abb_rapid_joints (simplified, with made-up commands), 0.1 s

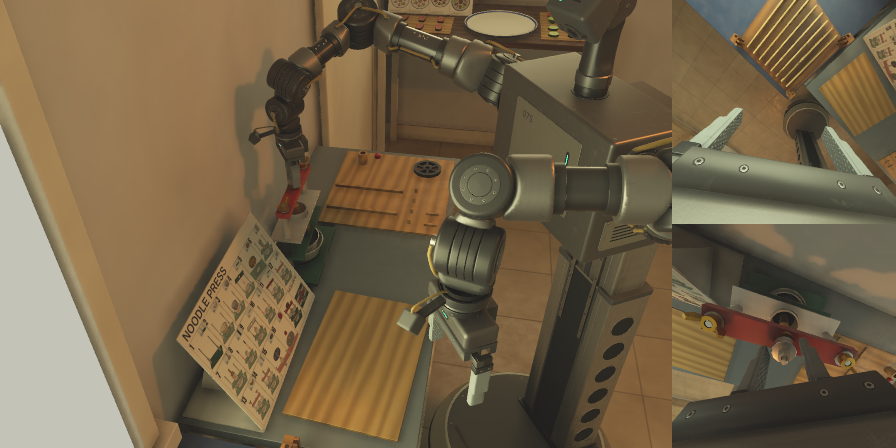R joints 113 47 -130 87 -69 17 -54, 544 -448 268, -2 0 -100, 3 -100 0, 42. L joints -39 142 44 94 -78 37 134, 517 391 471, 0 0 -100, 0 -100 0, 110. Torso joints 833. Base. Camera 831 888 1168, -22 -76 -61, -95 31 -4
T_ROB_R: MoveAbsJ [112.8,46.7,-130.3,87.1,-68.5,17.3,-54.0], v10, fine, tool0;
T_ROB_R: g_MoveTo 41.7;
T_ROB_L: MoveAbsJ [-39.4,141.7,43.9,94.5,-77.6,36.6,134.3], v10, fine, tool0;
T_ROB_L: g_MoveTo 110.0;
Set_torso [832.5];
Set_base [0.0,0.0,0.0];

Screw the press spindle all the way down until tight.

T_ROB_R: MoveAbsJ [112.9,46.4,-130.7,87.5,-68.3,16.7,-81.9], v20, fine, tool0;
T_ROB_L: MoveAbsJ [-39.5,141.7,43.9,94.6,-77.5,36.4,134.5], v10, fine, tool0;
Set_torso [834.1];
Set_base [0.0,-0.1,0.0];
